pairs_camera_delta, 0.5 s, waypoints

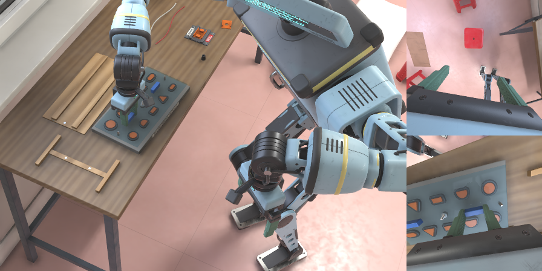R -223 -57 1830, -7 62 78, -47 67 -57, 39. L 116 166 1349, -7 62 78, -44 -72 53, 110. Base. Camera 1456, 7 -62 -78

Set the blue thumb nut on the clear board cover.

R: position x=+1 y=-17 z=-13 rotation rx=+0.2 ry=-1.6 rz=-1.9 grip=+12 | base forward=+0 left=+0 turn_left=+0.0
